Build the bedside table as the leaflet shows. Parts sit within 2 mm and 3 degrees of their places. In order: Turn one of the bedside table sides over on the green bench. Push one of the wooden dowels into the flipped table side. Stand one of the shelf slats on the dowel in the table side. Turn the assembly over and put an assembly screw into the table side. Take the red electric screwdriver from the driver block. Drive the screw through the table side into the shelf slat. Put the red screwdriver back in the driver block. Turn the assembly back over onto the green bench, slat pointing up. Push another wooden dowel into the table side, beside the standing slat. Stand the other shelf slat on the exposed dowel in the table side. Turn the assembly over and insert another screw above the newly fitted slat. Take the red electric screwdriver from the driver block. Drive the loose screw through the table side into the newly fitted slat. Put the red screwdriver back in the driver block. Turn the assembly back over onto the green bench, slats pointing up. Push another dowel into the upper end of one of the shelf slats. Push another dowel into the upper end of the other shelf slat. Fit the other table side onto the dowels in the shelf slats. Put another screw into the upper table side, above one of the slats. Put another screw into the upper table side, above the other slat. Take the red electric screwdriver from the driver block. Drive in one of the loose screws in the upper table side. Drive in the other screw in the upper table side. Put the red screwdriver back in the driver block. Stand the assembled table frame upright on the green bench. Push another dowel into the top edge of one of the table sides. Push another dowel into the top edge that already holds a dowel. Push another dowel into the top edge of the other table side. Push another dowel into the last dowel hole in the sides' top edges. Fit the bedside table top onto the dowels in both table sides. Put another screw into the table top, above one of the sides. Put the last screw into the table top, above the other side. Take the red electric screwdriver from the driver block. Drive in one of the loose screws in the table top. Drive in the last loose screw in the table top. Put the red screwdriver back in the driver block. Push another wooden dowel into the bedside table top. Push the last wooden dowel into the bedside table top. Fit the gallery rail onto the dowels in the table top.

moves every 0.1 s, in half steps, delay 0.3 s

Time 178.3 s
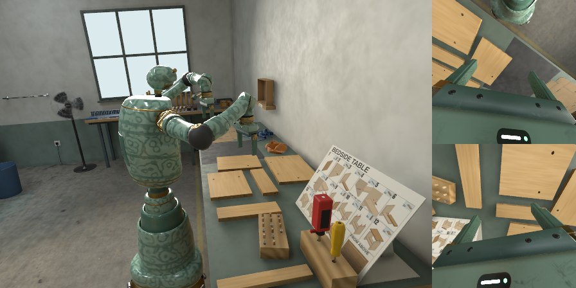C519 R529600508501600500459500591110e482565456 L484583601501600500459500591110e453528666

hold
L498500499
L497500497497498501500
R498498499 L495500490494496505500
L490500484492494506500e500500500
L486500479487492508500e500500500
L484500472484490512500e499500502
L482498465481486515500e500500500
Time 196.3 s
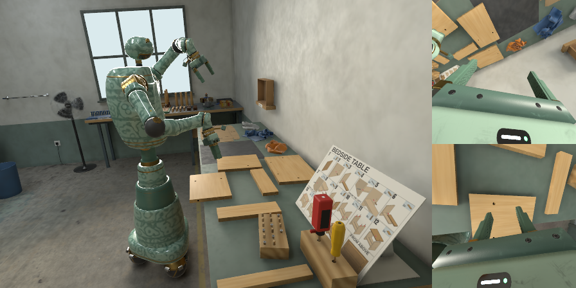C519 R493627549537587467536453419050e425570513 L488525632550587503549468581110e438473698

R419534550460486467500
R418534548455492469500
R420540540451500470500
R423548531449506469500
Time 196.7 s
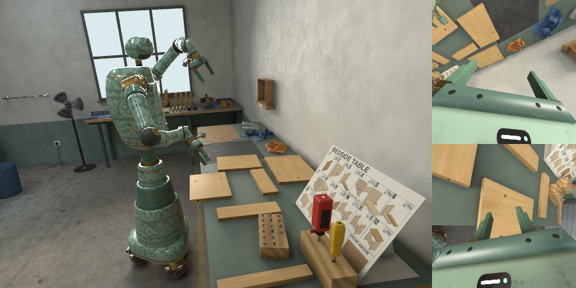C519 R476636560562562453531425442050e416584521 L488525632550587503549468581110e438473698

R433552515448508473500
R442554497449510476500
R455546482455512482500
R465536477466510487500
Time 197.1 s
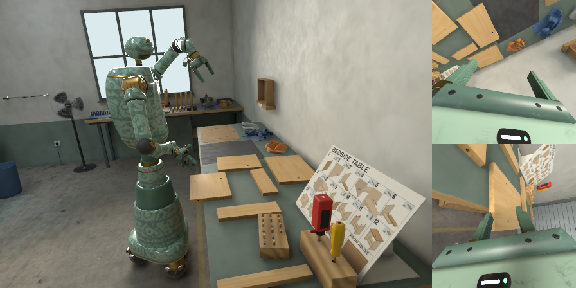C519 R460646567570526434511404475050e403599542 L488525632550586503549468581110e438473698

R480520483481504494500
R494506492
hold
hold
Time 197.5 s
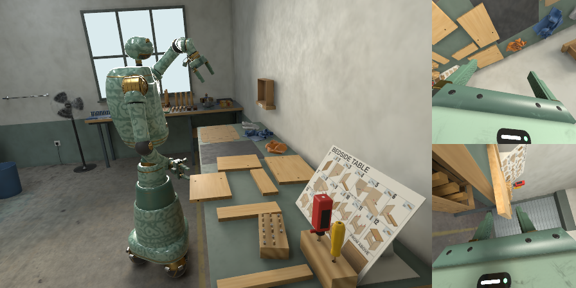C519 R452654563567499426500400500050e397604555 L488525632550586503549468581110e438473698

hold
hold
hold
hold
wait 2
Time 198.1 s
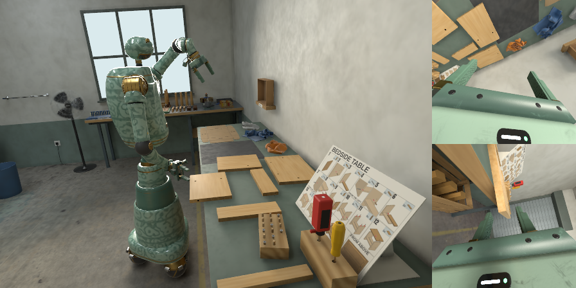C519 R452654563567500426500400500050e397604555 L488525632550586503549468581110e438473698

hold
R512502487500502500500
R525504472
R535504463
R538504459501500498500
R535502461
R530500463
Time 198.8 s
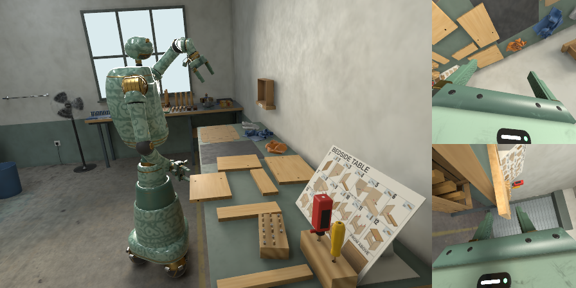C519 R456655559567500425500400500050e400603553 L488525632550586503549468581110e438473698

R526500470
R520500477
R510500488
hold
